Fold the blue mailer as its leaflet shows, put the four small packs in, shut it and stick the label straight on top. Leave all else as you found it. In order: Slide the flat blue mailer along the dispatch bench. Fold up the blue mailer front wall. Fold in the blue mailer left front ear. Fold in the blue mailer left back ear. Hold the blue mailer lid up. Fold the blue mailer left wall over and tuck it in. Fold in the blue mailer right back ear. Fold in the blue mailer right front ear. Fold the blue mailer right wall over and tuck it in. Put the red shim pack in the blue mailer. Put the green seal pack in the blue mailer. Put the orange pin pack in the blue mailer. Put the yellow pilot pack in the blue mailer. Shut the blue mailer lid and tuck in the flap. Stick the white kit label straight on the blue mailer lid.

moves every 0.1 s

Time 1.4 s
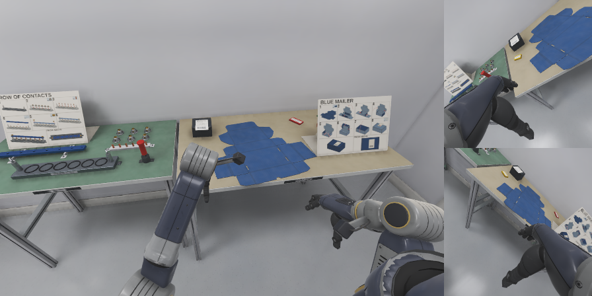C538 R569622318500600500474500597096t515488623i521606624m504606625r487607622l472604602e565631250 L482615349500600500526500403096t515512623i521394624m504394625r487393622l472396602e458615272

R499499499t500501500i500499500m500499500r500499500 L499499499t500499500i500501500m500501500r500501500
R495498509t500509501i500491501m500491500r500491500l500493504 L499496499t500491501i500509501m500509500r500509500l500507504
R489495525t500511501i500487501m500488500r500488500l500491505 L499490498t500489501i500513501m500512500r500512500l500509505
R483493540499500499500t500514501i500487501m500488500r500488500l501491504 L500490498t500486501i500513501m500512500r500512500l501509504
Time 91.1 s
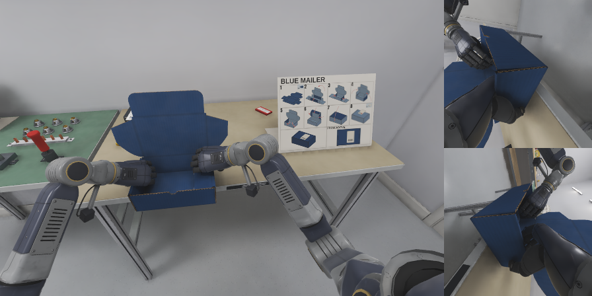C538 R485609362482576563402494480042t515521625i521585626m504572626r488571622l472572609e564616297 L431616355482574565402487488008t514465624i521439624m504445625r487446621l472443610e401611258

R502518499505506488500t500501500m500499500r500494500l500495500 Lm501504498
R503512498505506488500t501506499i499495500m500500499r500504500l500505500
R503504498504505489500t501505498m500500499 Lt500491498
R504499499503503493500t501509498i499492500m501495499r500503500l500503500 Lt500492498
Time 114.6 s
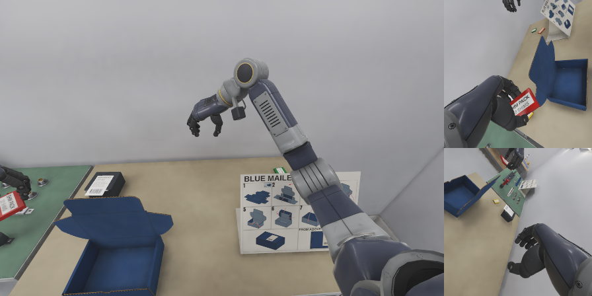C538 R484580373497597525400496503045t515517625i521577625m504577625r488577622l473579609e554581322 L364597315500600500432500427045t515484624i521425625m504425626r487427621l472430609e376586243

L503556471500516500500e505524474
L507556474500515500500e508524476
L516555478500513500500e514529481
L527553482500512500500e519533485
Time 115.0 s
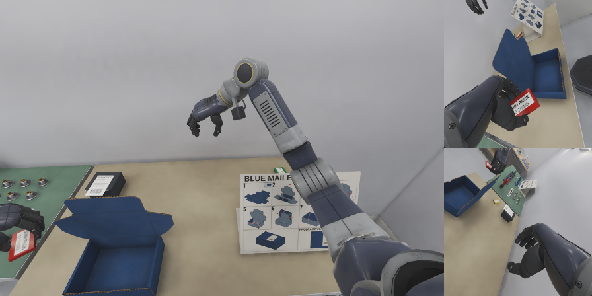C538 R485580373497597525400496503045t515517625i521577625m504577625r488577622l473579609e554581322 L367623304500600500417500444045t515484624i521425625m504425626r487427621l472430609e381599232

L539545489500510500500e522532488
L548538496500508500500e524530492
L554533502500506500500e525528495
L555529505500505500500e525525498
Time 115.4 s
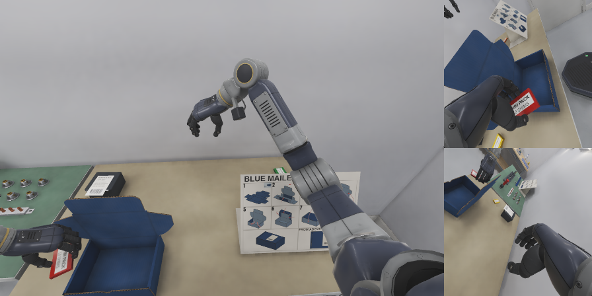C538 R484580373497597525400496503045t515517625i521577625m504577625r488577622l473579609e554581322 L384640302500600501411500454045t515484624i521425625m504425626r487427621l472430609e391613227

L549524505500504500500e522520499
L540520503500504500500
L523511500
L508503499
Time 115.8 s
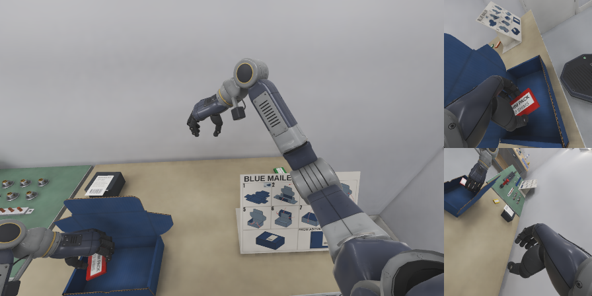C538 R484580373496597525400496503045t515517625i521577625m504577625r488577622l473579609e554581322 L403650304499600500408499460045t515484624i521425625m504425626r487427621l472430609e399620226

hold
hold
hold
hold
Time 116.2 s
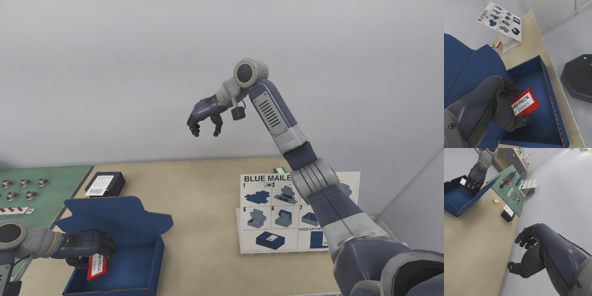C538 R484580373497597525400496503045t515517625i521577625m504577625r488577622l473579609e554581322 L403651304500600500408500460045t515484624i521425625m504425626r487427621l472430609e399620227

L500499499
L499499499
hold
hold
hold
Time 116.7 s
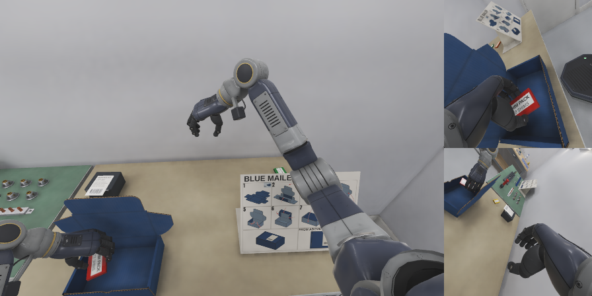C538 R484580373497597525400496503045t515517625i521577625m504577625r488577622l473579609e554581322 L403651304500600500408500460045t515484624i521425625m504425626r487427621l472430609e399620227

L501517500
L501535500
L501540499
L500535499
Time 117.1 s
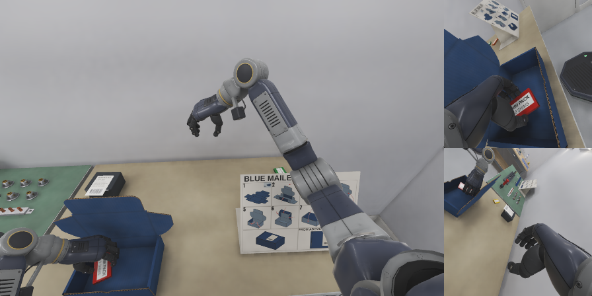C538 R484580373497597525400496503045t515517625i521577625m504577625r488577622l473579609e554581322 L403663304500600500408500460045t515484624i521425625m504425626r487427621l472430609e403622226

L500527499
L501519499
L501514499
L501512499e499499500
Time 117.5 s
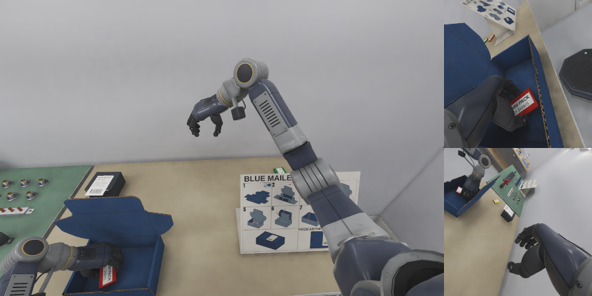C538 R484580373497597525400496503045t515517625i521577625m504577625r488577622l473579609e554581322 L403673304500600500408500460045t515484624i521425625m504425626r487427621l472430609e405624226

L501507499t501477496m500510497r501502500
hold
hold
L500500499t500488498i500506499m500505498r500501500
Lt500500499i499500500m501500500r499500500
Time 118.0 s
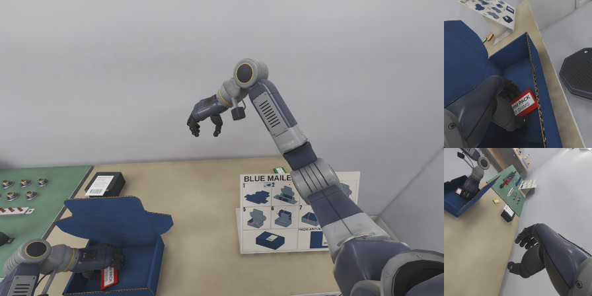C538 R484580373496597525400496503045t515517625i521577625m504577625r488577622l473579609e554581322 L403675304500600501408500460045t515485624i521425625m504425625r488427621l472430609e405623226

Lt500501500i500498500m500498500r500499500l500498500
Lt500502500i500497500m500497500r500497500l500497500
Lt500503500i500496500m500496500r500496500l500495500
Lt500506500i500492500m500491500r500489500l500488500
